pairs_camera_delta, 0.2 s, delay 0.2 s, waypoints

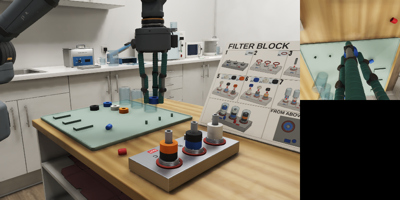R 13 -7 744, 2 98 22, -16 22 -96, 33. Base. Camera 267, -2 -98 -22

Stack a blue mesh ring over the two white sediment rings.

position x=+65 y=-4 z=-72 rotation rx=-0.1 ry=-0.2 rz=-0.2 grip=-4 | base forward=+0 left=+1 turn_left=+0.0
